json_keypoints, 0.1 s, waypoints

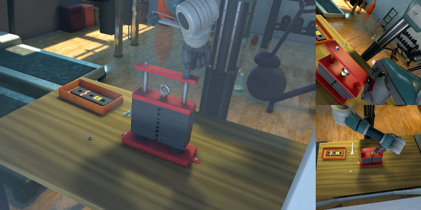R 478 17 1076, 0 1 -100, -98 -20 0, 12, tips 17 28 107, 17 66 108, 6 43 73, -10 39 63, -21 39 58. Base. Camera 1184 241 1395, -80 -35 -49, -44 90 7
{"arm": {"points": [478.4, 15.9, 1196.1, 493.7, 20.7, 1076.1, 462.6, 14.3, 1076.1], "thumb": [17.3, 28.0, 106.7], "index": [17.3, 66.4, 107.7], "middle": [5.9, 43.1, 72.8], "ring": [-10.0, 39.3, 63.4], "little": [-21.5, 39.3, 57.7]}, "base": [0.0, 0.0, 0.000]}

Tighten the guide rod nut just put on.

{"arm": {"points": [477.4, 16.1, 1196.4, 491.4, 24.1, 1076.5, 463.5, 8.8, 1076.4], "thumb": [17.7, 27.7, 106.2], "index": [17.4, 66.0, 107.5], "middle": [5.8, 43.2, 73.2], "ring": [-10.2, 39.3, 64.5], "little": [-21.0, 39.0, 59.2]}}
